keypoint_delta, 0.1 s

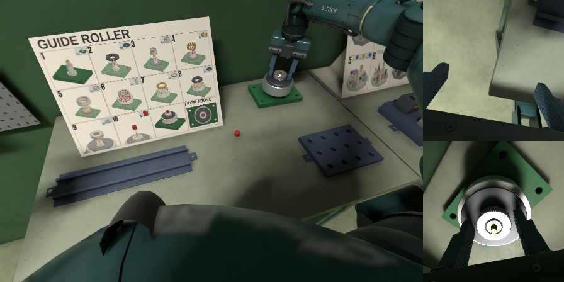R 231 377 588, -1 100 0, 92 0 -38, 51. L -416 321 79, 0 100 0, 96 0 29, 110. Base. Head -17 52. Camera 467, 0 78 62, 100 0 0

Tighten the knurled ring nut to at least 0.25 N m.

R500500500496500488504500512 L500500500 B500500500
